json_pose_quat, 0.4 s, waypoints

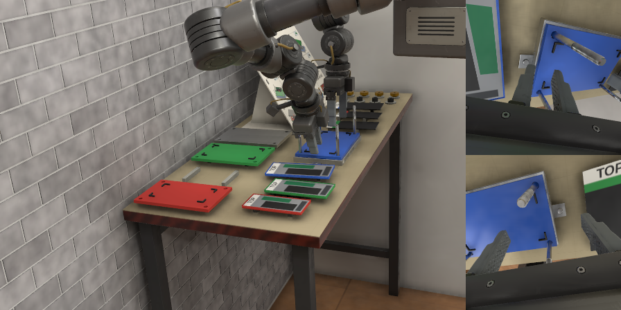R 398 -106 67, -1 8 -100, 17 -98 -8, 100. L 368 83 54, 7 -41 -91, 16 -89 42, 25. Base. Camera -315 1342 569, 56 -75 -35, -82 -57 -9
{"right": {"position": [0.398, -0.106, 0.067], "rotation": [0.039, -0.995, -0.087, 0.002], "gripper": 0.100}, "left": {"position": [0.368, 0.083, 0.054], "rotation": [0.213, 0.973, 0.085, 0.017], "gripper": 0.025}, "base": [0.000, 0.000, 0.000]}

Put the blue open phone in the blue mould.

{"right": {"position": [0.427, -0.230, 0.070], "rotation": [0.020, -0.995, -0.096, 0.004], "gripper": 0.094}, "left": {"position": [0.368, 0.120, 0.071], "rotation": [0.138, 0.985, 0.103, 0.012], "gripper": 0.055}, "base": [0.000, 0.000, 0.001]}
